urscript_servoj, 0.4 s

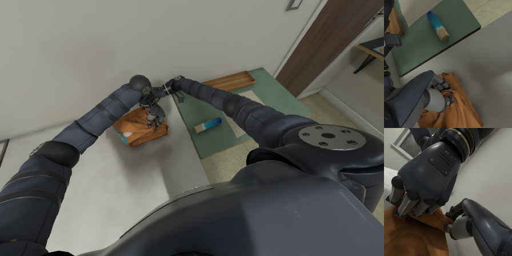R joints 52 18 -58 52 -49 59 87, 604 12 107, 4 63 -77, 5 77 63, 0, tips 14 44 122, 22 58 126, 4 57 126, -13 51 122, -28 52 109. L joints 62 10 -72 82 61 -96 -18, 485 13 106, -6 58 -82, -8 81 58, 2, tips 15 -40 123, 22 -58 125, 4 -57 125, -13 -53 122, -27 -54 110. Torso joints 744. Base. Head -25 60. Camera 111 -28 639, 45 -21 -87, -42 -91 0
servoj([0.9020, 0.3209, -1.0091, 0.9027, -0.8577, 1.0293, 1.5183]) # right
rq_move(255) # right
set_thumb([0.014, 0.044, 0.122]) # right
set_index([0.022, 0.058, 0.126]) # right
set_middle([0.004, 0.057, 0.126]) # right
set_ring([-0.013, 0.051, 0.122]) # right
set_little([-0.028, 0.052, 0.109]) # right
servoj([1.0823, 0.1715, -1.2653, 1.4379, 1.0710, -1.6711, -0.3091]) # left
rq_move(249) # left
set_thumb([0.015, -0.040, 0.123]) # left
set_index([0.022, -0.058, 0.125]) # left
set_middle([0.004, -0.057, 0.125]) # left
set_ring([-0.013, -0.053, 0.122]) # left
set_little([-0.027, -0.054, 0.110]) # left
set_torso([0.744])
set_base([0.000, 0.000, 0.0000])
set_head([-0.4366, 1.0487])

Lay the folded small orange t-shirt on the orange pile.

servoj([0.8664, 0.3167, -0.9622, 0.8396, -0.8133, 1.0768, 1.4273]) # right
set_thumb([0.018, 0.063, 0.114]) # right
set_index([0.020, 0.044, 0.120]) # right
set_middle([0.004, 0.049, 0.122]) # right
set_ring([-0.013, 0.050, 0.122]) # right
servoj([1.0888, 0.1054, -1.3019, 1.3533, 1.0489, -1.6771, -0.3249]) # left
rq_move(255) # left
set_thumb([0.018, -0.062, 0.113]) # left
set_index([0.021, -0.045, 0.120]) # left
set_middle([0.004, -0.051, 0.122]) # left
set_ring([-0.013, -0.053, 0.121]) # left
set_base([0.000, 0.000, 0.0004])
